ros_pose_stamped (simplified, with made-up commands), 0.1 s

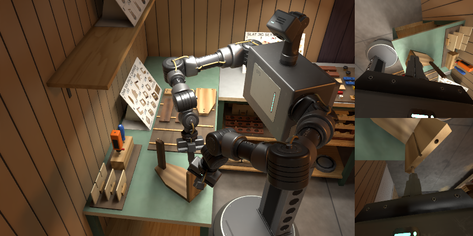R 473 77 251, 5 37 -93, -99 13 0, 0. L 499 223 307, 20 -23 -95, 63 -72 31, 0. Base. Camera 745 919 1264, -19 -74 -65, -96 27 -3
right_pose: {position: {x: 0.4732, y: 0.0774, z: 0.2509}, orientation: {x: -0.647, y: 0.739, z: 0.125, w: 0.144}}
right_gripper: {position: 0.0000}
left_pose: {position: {x: 0.4991, y: 0.2233, z: 0.3072}, orientation: {x: 0.924, y: 0.348, z: 0.055, w: 0.145}}
left_gripper: {position: 0.0000}
base: {forward: 0.0000, left: 0.0000, turn_left: 0.000}

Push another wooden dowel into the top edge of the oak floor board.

right_pose: {position: {x: 0.4728, y: 0.0767, z: 0.2380}, orientation: {x: -0.646, y: 0.739, z: 0.126, w: 0.144}}
left_pose: {position: {x: 0.4991, y: 0.2232, z: 0.3071}, orientation: {x: 0.924, y: 0.348, z: 0.055, w: 0.145}}
left_gripper: {position: 0.0050}
